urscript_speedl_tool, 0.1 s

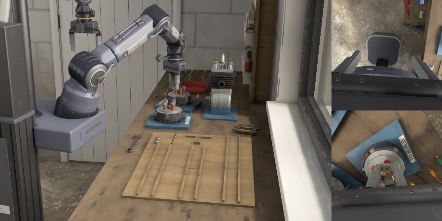R 41 570 2093, 0 100 0, -65 0 76, 25. L -347 377 1996, 0 100 0, 94 0 -33, 110. Base. Camera 668, 0 31 95, 100 0 0

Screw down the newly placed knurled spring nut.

speedl(in_tool([0.000, 0.000, 0.000, 0.00, 0.00, 0.00]), a=5) # right
rq_move(255) # right
speedl(in_tool([0.000, 0.000, 0.000, 0.00, 0.00, 0.00]), a=5) # left
rq_move(0) # left
set_base([0.000, 0.000, 0.00])
